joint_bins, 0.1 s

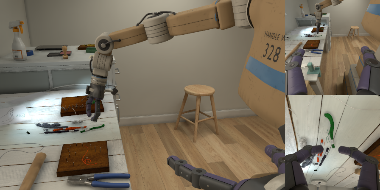R joints 75 45 -90 31 -60 12 -28, 496 -534 796, 25 7 -97, -29 96 0, 30, tips 0 -27 130, 0 20 131. L joints 14 52 -16 124 -55 28 138, 285 118 1011, 0 -98 -18, -100 0 1, 126, tips 0 75 146, 0 -74 147. Torso joints 497. Camera 454 402 1210, -16 -93 -32, -98 17 0

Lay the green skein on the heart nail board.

128 128 128 128 128 128 128 49 128 131 128 128 128 128 128 128 128 128 128 128 128 255 128 128 128 128 128 128 128
